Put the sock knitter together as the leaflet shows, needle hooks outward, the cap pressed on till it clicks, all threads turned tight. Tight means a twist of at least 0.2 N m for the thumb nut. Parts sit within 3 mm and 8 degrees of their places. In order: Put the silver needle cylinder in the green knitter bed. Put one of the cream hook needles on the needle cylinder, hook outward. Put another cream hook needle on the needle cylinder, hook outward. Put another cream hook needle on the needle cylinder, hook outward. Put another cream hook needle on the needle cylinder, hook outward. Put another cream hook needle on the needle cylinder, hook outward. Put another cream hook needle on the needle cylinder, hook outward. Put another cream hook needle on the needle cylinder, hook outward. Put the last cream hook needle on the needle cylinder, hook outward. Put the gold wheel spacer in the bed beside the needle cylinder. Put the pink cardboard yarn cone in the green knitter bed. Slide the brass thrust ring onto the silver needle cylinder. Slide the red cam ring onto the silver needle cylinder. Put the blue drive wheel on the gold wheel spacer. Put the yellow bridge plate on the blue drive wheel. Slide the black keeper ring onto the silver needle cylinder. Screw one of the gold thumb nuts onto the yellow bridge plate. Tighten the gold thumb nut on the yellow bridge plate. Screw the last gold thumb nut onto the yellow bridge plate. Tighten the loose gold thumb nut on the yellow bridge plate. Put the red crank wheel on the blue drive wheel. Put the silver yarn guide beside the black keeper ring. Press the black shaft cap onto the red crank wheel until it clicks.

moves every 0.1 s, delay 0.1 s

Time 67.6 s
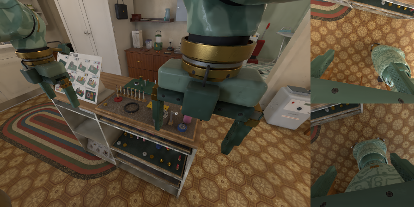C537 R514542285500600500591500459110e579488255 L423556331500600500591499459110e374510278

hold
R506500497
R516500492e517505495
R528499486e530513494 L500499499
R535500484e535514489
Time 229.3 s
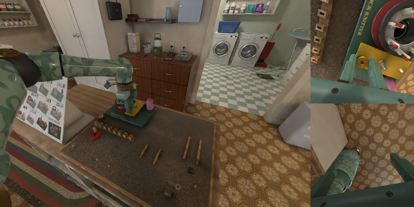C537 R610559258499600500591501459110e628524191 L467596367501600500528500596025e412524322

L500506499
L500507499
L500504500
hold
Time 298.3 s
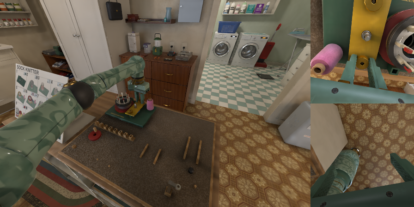C537 R610559258499600500591501459110e628524191 L478600390501600500415500552023e437548330

L500500499500517500500
hold
L500500499500502500500
hold
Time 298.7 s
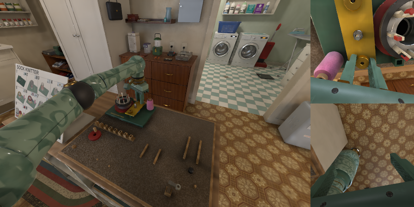C537 R610559258499600500591501459110e628524191 L478600391500600500430500571024e438548330

L500500499500501500510
hold
hold
hold
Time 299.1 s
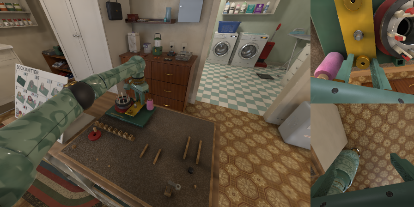C537 R610559258499600500591501459110e628524191 L478600390500600500430500572034e438548330

L500497500
L500489500
L500480499
L499471499
L499467499
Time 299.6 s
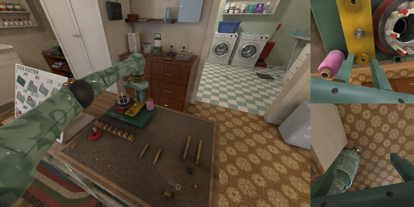C537 R610559258499600500591501459110e628524191 L478596390500600500431500572034e437546330

L498471497500495500500
L495480494500489500500
L489488489500479500500
L484495484500470500534
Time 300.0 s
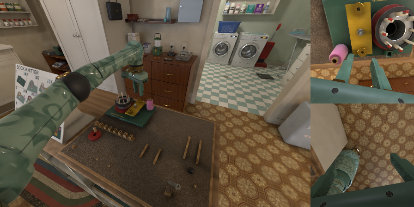C537 R610559258499600500591501459110e628524191 L476583389500600501422500563034e432540330

L482498481500464499500e465494494
L481499480499461499500e466492492
L480500479499461500500
L480500479499461500500
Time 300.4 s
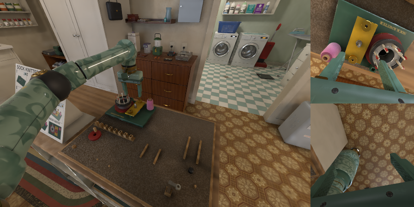C537 R610559258499600500591501459110e628524191 L468583380501600501401500512068e417538326

L480500479499461500500
L480500479499460499500
L481499479500460499500
L481499479499461500500
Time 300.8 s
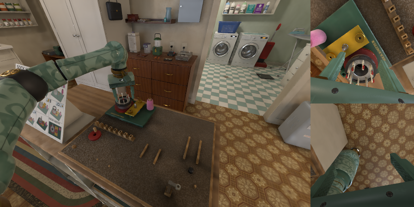C537 R610559258499600500591501459110e628524191 L460583372501600501408501460068e407536322

L480500479499461500500
L480502479499461500500
L480505479499461500500
L481508479499460500500
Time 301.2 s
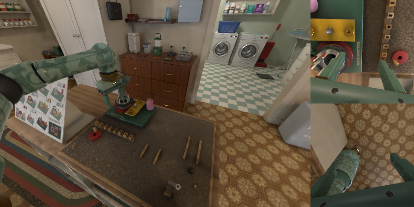C537 R610559258499600500591501459110e628524191 L452583363501600501447501415068e396534315

L481512479499461500500
L480516480499461500500
L480517480500461499500
L480517479500461500500
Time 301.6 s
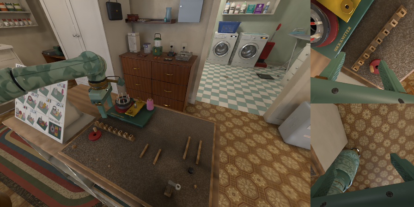C537 R610559258499600500591501459110e628524191 L442589353500600501512501401068e384536305

L481516479499461500500
L481516479499461500500
L481515480499463500500
L483514482500467500500
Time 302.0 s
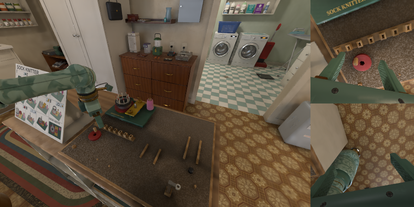C537 R610559258499600500591501459110e628524191 L435596345500600501561500421068e379538298

L488511486500475500500
L492506491500484500500
L496503496499492500500
hold
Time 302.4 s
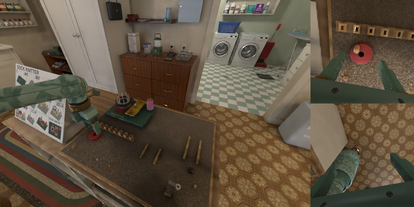C537 R610559258499600500591501459110e628524191 L429601339501600501587500450068e374540291

L500500499500500500500
hold
hold
L500505500
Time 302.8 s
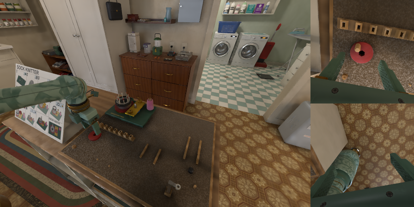C537 R610559258499600500591501459110e628524191 L429601339501600500588500452068e374540291

L500511500
L500516500
L499518500
L499516500
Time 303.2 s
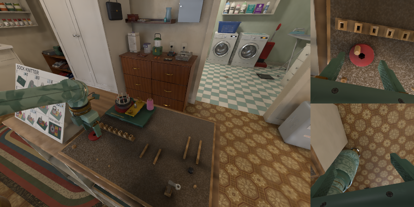C537 R610559258499600500591501459110e628524191 L429606339501600500588500452068e374540291

L500513500
L500506500
hold
L500500499
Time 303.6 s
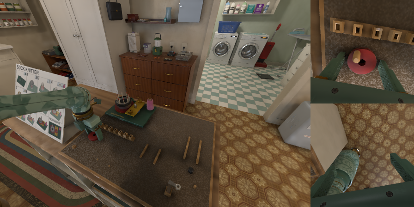C537 R610559258499600500591501459110e628524191 L429611339501600500588499452068e375541292

L500500499500500500460
L500499499500500500460
L500499500500500500460
L500499500500500500490
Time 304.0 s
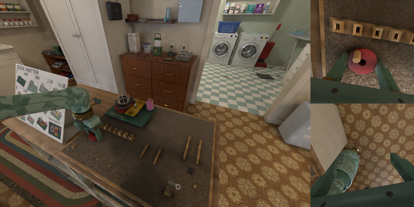C537 R610559258499600500591501459110e628524191 L429611339501600500588499452055e375541292

L500499500500500500490
L500499500500500500490
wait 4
L500493499
L500486500
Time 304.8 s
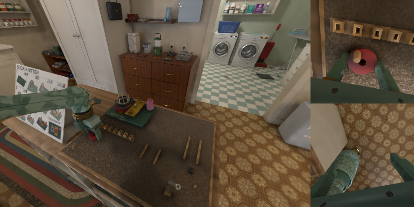C537 R610559258499600500591501459110e628524191 L429611339501600500588499452054e375541292

L503483502500504500500
L506483505500509500500
L513482512500518500500
L520480518500527500500e514493523
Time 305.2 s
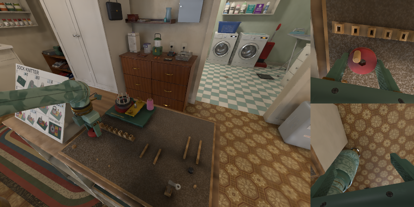C537 R610559258499600500591501459110e628524191 L430605340501600500584500446054e375540293

L525478523500534500500e519491526
L527476526501539500500e524489529
L528476525501540500500
L528475525501539500500
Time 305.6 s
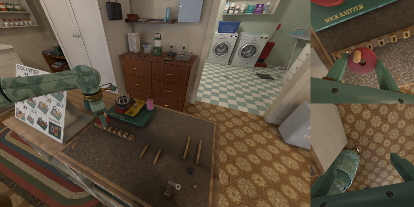C537 R610559258499600500591501459110e628524191 L440595350501600500547500412055e384537304

L528476526501539500500
L529478526501540500500
L529484526501541500500
L528491526501540500500
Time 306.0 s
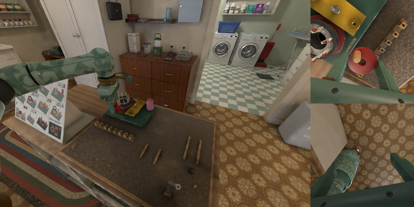C537 R610559258500600500591500459110e628524191 L455584363501600500479500402055e400533318

L528496526501539500500
L527499525501539501500
L524501522501535501500
L520503519501529500500e527504510
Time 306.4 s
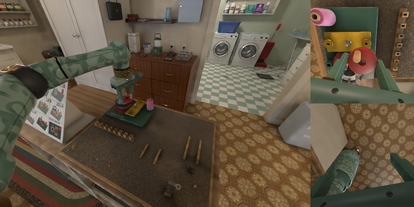C537 R610559258500600500591500459110e628524191 L466583373500600500432500426055e412534324

L512512512501518499500
L506519506501509500500
L501521502
L500519500501501500500
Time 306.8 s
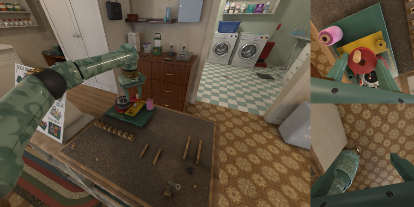C537 R610559258499600500591501459110e628524191 L472587379500600500413500451054e421537327

L499511500
hold
hold
hold
